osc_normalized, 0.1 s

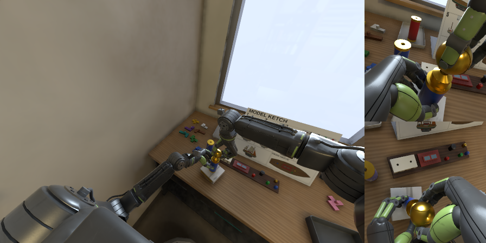R 497 51 179, -22 41 -88, 44 -77 -47, 35, tips 10 22 124, 25 72 125, 6 71 126, -10 43 56, -22 41 51. L 499 62 90, 16 -78 -61, -98 -20 -1, 35, tips 16 -21 124, 22 -71 126, 4 -70 125, -12 -63 122, -27 -66 109. Base. Head 27 39. Camera 98 40 679, 69 35 -64, 45 -89 0

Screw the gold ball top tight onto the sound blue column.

[0.003, 0.001, -0.001, 0.000, 0.000, 0.000, 0.11, 0.002, -0.018, 0.000, 0.001, 0.016, 0.000, 0.001, 0.017, 0.001, 0.000, 0.000, 0.000, 0.000, 0.000, 0.000, 0.000, 0.000, 0.000, 0.000, 0.000, 0.000, 0.10, -0.003, 0.017, 0.000, 0.001, -0.018, 0.000, 0.000, -0.016, -0.001, 0.000, -0.014, 0.000, 0.000, -0.013, 0.000, 0.000, 0.000, 0.000, 0.000, 0.000]
